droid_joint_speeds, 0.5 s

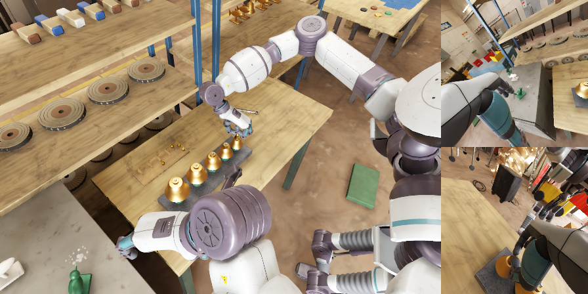R joints 127 43 -114 96 -57 97 49, 618 -230 115, 0 -2 -100, -100 0 0, 0, tips 24 42 133, 28 70 136, 9 55 79. L joints 106 75 -44 123 75 -102 54, 593 399 437, 0 -1 -100, -97 -24 0, 119, tips 21 14 152, 30 -130 154, 6 -130 154. Torso joints 441. Base. Camera 445 544 992, 20 -61 -77, -94 -34 3

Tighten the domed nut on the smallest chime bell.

[0.02, 0.43, 0.01, 0.19, 0.24, -0.94, 1.44, 1.00, 0.000, 0.000, 0.000, 0.000, 0.000, 0.000, 0.000, 0.000, 0.000, 0.01, 0.00, 0.00, -0.01, 0.00, -0.01, 0.00, 0.00, 0.000, 0.000, 0.000, 0.000, 0.000, 0.000, 0.000, 0.000, 0.000, -0.004, 0.000, 0.000, 0.000]
